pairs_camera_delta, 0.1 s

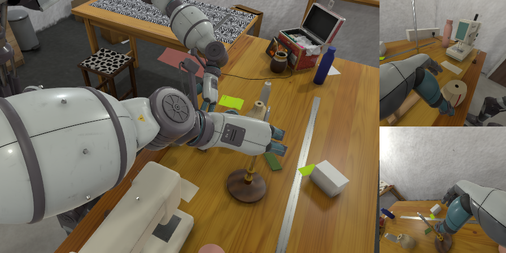R 140 9 618, 34 0 94, 88 34 -32, 64, tips 21 16 153, 30 100 154, 6 100 154. L 1 -46 1062, -61 72 34, -40 -65 65, 114, tips 21 9 153, 30 -125 154, 6 -125 155. Base. Camera 1602, 3 -71 -70

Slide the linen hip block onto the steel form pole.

R: position x=+0 y=+0 z=+0 grip=+1 thumb thumb_x=+0 thumb_y=+0 thumb_z=+0 index index_x=+0 index_y=+0 index_z=+0 | L: position x=-10 y=+12 z=+6 rotation rx=+0.0 ry=+0.3 rz=+0.4 grip=-12 thumb thumb_x=+0 thumb_y=-7 thumb_z=+1 index index_x=+0 index_y=+6 index_z=+0 middle middle_x=+0 middle_y=+5 middle_z=+0 | base forward=+0 left=+0 turn_left=+0.0
